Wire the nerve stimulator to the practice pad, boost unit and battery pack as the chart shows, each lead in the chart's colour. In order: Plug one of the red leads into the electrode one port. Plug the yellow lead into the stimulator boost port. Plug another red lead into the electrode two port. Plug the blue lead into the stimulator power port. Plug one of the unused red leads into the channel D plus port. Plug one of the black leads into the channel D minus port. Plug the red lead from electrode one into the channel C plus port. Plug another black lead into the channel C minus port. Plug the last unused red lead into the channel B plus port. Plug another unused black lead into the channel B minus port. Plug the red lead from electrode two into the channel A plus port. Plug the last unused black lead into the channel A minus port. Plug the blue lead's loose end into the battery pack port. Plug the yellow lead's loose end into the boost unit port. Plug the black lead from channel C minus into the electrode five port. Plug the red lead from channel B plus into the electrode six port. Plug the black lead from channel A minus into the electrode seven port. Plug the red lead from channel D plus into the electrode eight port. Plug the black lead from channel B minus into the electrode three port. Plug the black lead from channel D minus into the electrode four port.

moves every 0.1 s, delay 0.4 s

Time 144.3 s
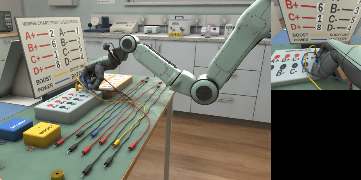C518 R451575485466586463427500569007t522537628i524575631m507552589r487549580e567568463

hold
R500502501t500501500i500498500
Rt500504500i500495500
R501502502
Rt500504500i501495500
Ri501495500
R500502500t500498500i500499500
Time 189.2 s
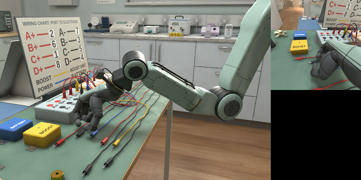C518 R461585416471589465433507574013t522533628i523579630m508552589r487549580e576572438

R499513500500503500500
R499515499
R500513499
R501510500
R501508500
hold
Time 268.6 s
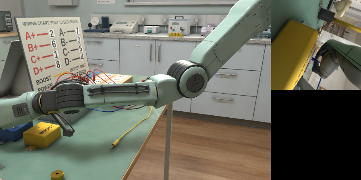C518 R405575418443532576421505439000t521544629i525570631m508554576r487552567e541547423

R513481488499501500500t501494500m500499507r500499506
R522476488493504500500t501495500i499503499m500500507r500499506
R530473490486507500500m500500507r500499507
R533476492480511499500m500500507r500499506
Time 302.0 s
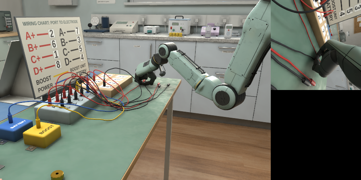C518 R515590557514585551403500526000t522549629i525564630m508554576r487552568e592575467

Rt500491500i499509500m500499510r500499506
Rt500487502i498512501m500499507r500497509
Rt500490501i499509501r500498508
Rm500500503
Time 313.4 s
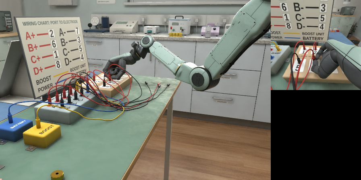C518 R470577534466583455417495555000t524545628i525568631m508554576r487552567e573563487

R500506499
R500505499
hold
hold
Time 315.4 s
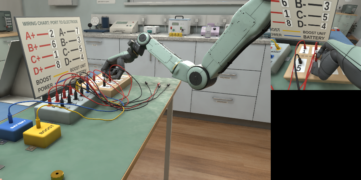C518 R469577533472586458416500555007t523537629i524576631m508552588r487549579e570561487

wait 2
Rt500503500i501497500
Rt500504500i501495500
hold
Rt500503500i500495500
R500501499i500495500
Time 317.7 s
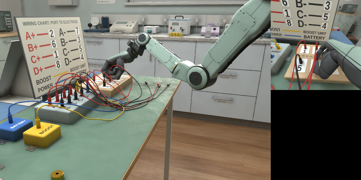C518 R469577532472587458416500555000t521543628i526568631m508553577r487550569e570561487

R500506500
R501508499
R501510499
R501512500
R501514500
R501516499
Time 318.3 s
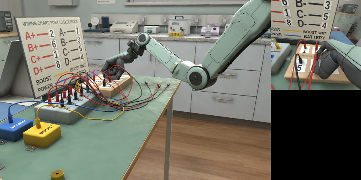C518 R469578532472587458416500555000t521543627i526568631m508554576r487552568e570562487

R501514499
R501515499
hold
hold
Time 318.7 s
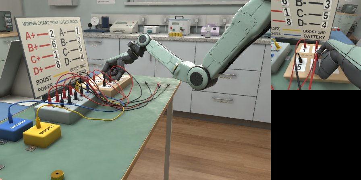C518 R469579532472586458416499555000t521543627i526568631m508554576r487552568e571562486

R500507499t502509497i501491496
R500500499t500501500i500499500
R500498500t500499500i500501500
R502498502
R504496506t500499499i500501499
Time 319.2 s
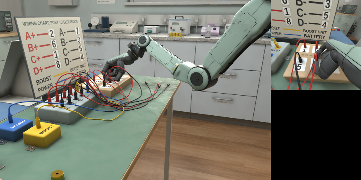C518 R469579532472587459416499555000t521543627i526568631m508554576r487552568e571562487

R506493509t500499499i500501499
R509486511t500497500i500503499
R512479512501500500500i499505500m500499504r500498504
R522472512506499498500t501499501m500500507r500499506
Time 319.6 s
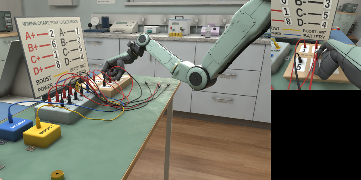C518 R470578533473587458416500555001t521541627i526570631m508554576r487552568e570561488

R532468511512498494500t501499501i498502500m500500507r500499506
R537468509518498491500t501499501m500500507r500499506
R540473507522497489500i499500500m500499506r500498505
R543481505525496488500t500500501m500500505r500498505
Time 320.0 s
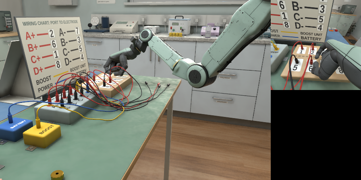C518 R475571539473587460416499555005t521539627i525574630m508553578r487551570e571560491

R545487505526496487500
R544494505526496487500
R543499505526496487500
R544504505526497487500
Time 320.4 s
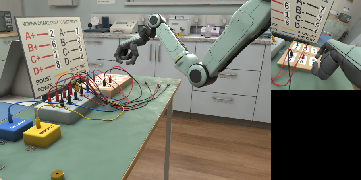C518 R494557544487599491414493550006t522538628i524575630m508552588r487549578e573561490

R544508506525497487500
R543515506525497487500
R542521506524497488500
R539527505522497489500
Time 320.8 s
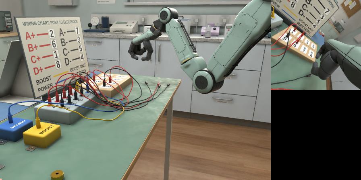C518 R512555549502597526410490543006t522538629i524575630m508553589r487548580e580568481

R535532505521497490500
R532537505518498491500
R528542504514499493500
R521541503510499496500
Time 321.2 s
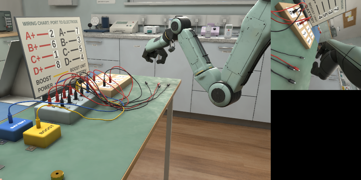C518 R533562554516577561407491535006t522538629i524575630m508553589r487548580e597576463

R511534501
R503523500
R500512500
hold
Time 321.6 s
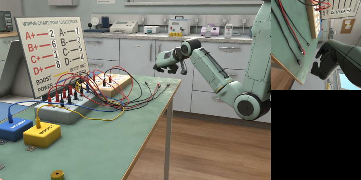C518 R546578557521561576405493531006t522538629i524575630m508553589r487548580e612578445

hold
hold
hold
hold
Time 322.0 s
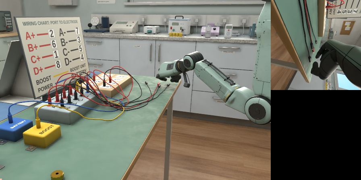C518 R546584557521560577405493531006t522538629i524575630m508553589r487548580e614578442

R500501499
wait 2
R500507501500500499500
R500512501
R500514500
R500512500500501500500
R500510500
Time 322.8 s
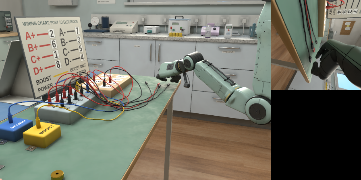C518 R546585557521560577405494531006t522538629i524575630m508553589r487548580e614578442

R499507500
hold
R500505500
Rt502500500
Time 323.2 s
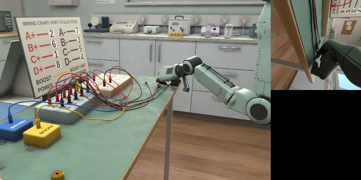C518 R546590557522560577405494532006t521538628i524575630m508553589r487548580e615578442

hold
Ri500499501
Rt502504501i501496501
hold
Ri500495500
Rt501503500i500494500
Rt501503500
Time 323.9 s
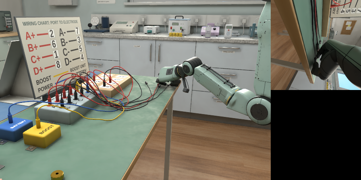C518 R546590557522560577405494531006t521539628i524574631m508553589r487548580e615578441

Rt501503500i501494500
Rt500499500i500498499
Rt501505497i501493496m500500499r500500498
Rt502511493i503487492m500500496r500500496
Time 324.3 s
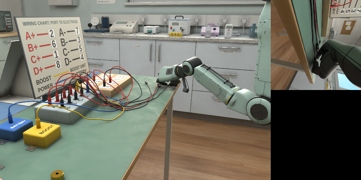C518 R546589557522560577405493531000t522543629i524570632m508553589r487548580e615578442

R501506499t503516491i504483490
Rm500500496r500500496
Rm500500496r500500497
R501506499m500500496r500500497
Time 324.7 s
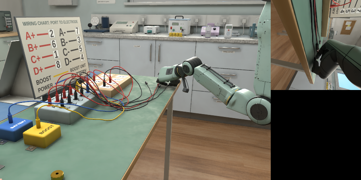C518 R546589557522560577405493532000t522544628i524570630m508553588r487548578e615578442

Rm500500496r500501497
Rm500500496r500501497
hold
Rm500500497r500501497
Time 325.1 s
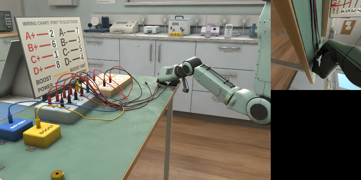C518 R546589557522560577405493532000t522544628i524570630m508553582r487548573e615578442

hold
Rm500501498r500501498
R500504498
R499493496r500502499
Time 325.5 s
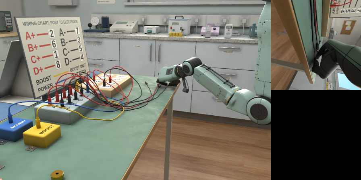C518 R546589557522560577405493532000t522544628i524570630m508553578r487550570e615578442

R496478494499500500500
R486462493496500502500
R477456493491501504500t502514493i503485492
R470460497486502506500t502516491i503483490
R468467499482502508500
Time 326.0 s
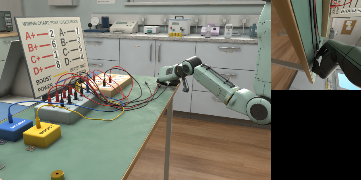C518 R546587556522560577405494532000t522544628i524569631m508554576r487552568e614578443

R467469499480502509500
R466471500478502510500i500484490
R466473501478502510500
R463476501476503511500
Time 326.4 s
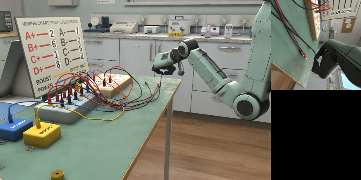C518 R533569553517575563407492535000t522544628i528568631m508554576r487552567e600577459

R459479501473503512500
R458485502472503513500
R460493502472503513500
R460501502472503513500
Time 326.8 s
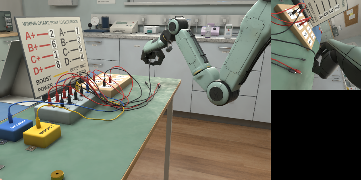C518 R518557552507594534409491541000t521544628i524569631m508554576r487552567e582569480

R458508501472503514500
R458514501472504515500
R459520502472504514500
R463527501477503512500
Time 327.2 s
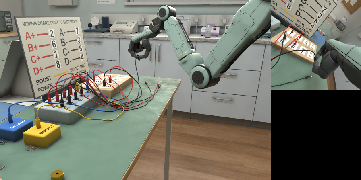C518 R501554551492600498412494548000t521544628i524569631m508554576r487552567e573558495

R469536499486503508500
R480538499494502505500
R491533499
R499522499
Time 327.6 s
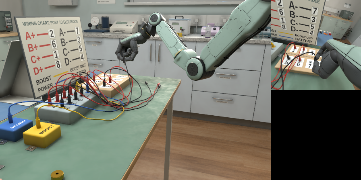C518 R480561549473585455415501553000t521544628i524568631m508554576r487552567e570554501

R501511499
Rt504514492i503486492
R500501500500501500500t503510494i502490494m500500499r499500499
Rt503507496i501493496
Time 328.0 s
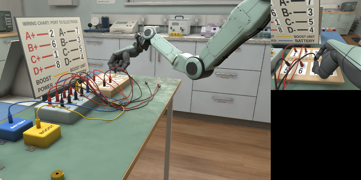C518 R475574549469581451416501554000t521544628i524568631m508554576r487552567e571555499

R500501500
hold
Rt501507496r500500501
hold
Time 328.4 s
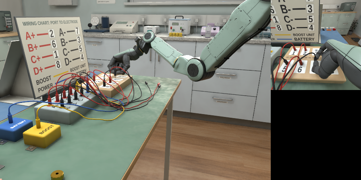C518 R475575549468581451416500555000t522544628i525568631m508554576r486552567e571556498

hold
R500503500
R500505500501500501500
R500506500
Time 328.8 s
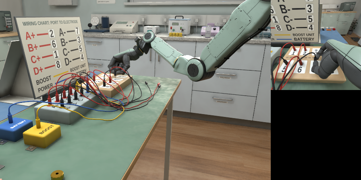C518 R475575549468581451416500555000t523543628i524568631m508554575r486552567e571556498

R500505500
R500505500
R500506499
R500506499
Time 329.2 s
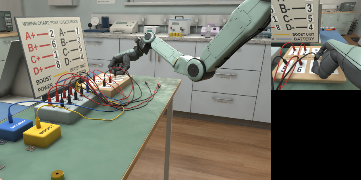C518 R475576549468581452416499555000t523543628i524568631m508554575r486552567e572556498

R500506499t501509496i501492496m500500501
Rt501511495i502490495
Rt501513494i502489494
Rt502515493i503487493
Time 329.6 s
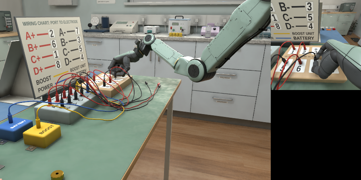C518 R475577549467581452416499555000t523543628i524568630m508554575r486552567e572557498

Rt502516492i503486492
Rt502517491i503485491
hold
R499504499
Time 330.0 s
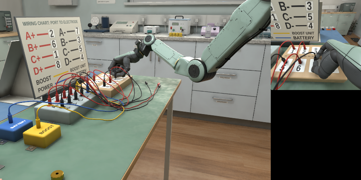C518 R475578549467581452416499555000t523543628i525568631m508554576r486552567e572557498

hold
hold
R499505499501500499500
R499506499
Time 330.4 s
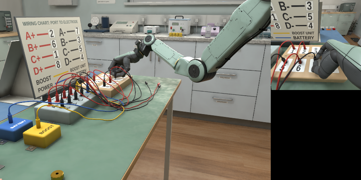C518 R475578549467581452416499555000t523543628i524568631m508554576r486552567e572557498

R499505499501500499500
R500505499
hold
hold
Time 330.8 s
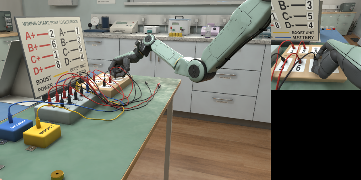C518 R475579549468582453416499555000t523543628i524568631m508554576r486552567e572557497

R499505499500500499500
R499506499501500499500
R500508498502500498500
R500510498503500498500
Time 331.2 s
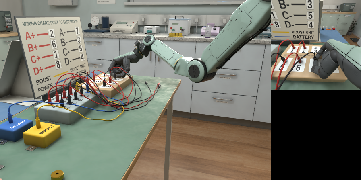C518 R475579549468582453416499555000t523543628i524568631m508554576r486552567e572557497

R499512498503500497500
R499514497503500497500
R499514496502499497500
R499514496502499498500
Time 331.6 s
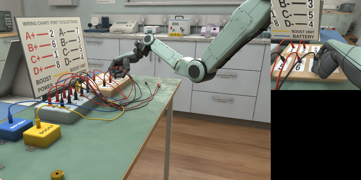C518 R475579549469584456417499555000t523543628i525568630m508554576r486552567e572557496

R499513496501500498500
hold
hold
hold
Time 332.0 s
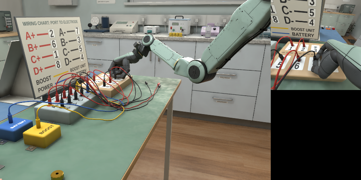C518 R475581550472587459416498555000t524544628i525568630m508554576r486552567e571558496

Rt500515493i503486493
R498507497t500508496i502492496
R499503499t500501500i500499500
R499500500t500499500i500501500
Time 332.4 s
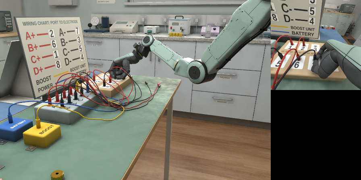C518 R476582550472587459416499555000t524545627i525567629m508554576r486552567e571558495

R499499500
R499498499t500499500i500501500
R499497498t500499500i500501500
R499496498t500495500i499505500
R499495498t500495499
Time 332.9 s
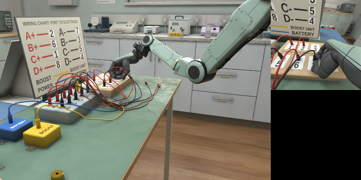C518 R476582550473587459416500555000t524543628i525568630m508554576r486552567e571557496

R499495498499500500500
R498496497t500499501i500502500m500499506r500498505
R498497496t499500501m500500507r501497508
R499499496t499500502i500502501m500500507r501497508
